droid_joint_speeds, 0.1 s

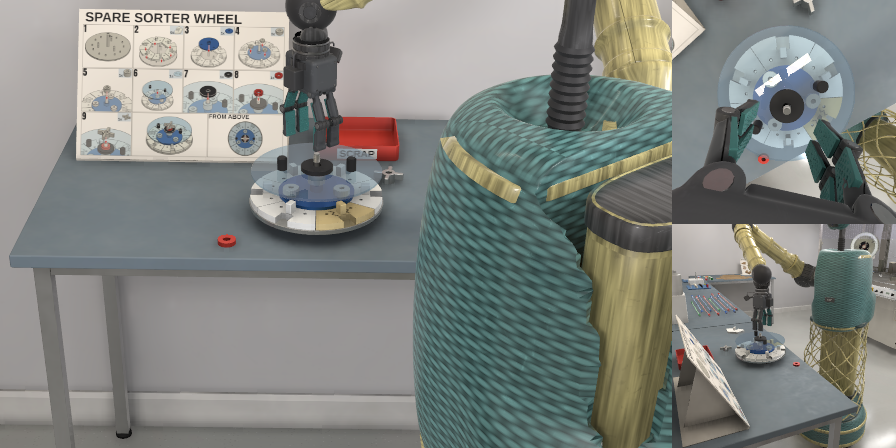R joints 132 29 41 104 -57 -62 -42, 733 -145 164, 0 0 -100, -100 -4 0, 72. Torso joints 618. Base. Camera -723 932 958, 69 -54 -47, -61 -79 2

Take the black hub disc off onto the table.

[-0.04, 0.00, -0.12, 0.04, -0.09, 0.13, 0.12, 0.35, 0.000, 0.000, 0.000, 0.00]
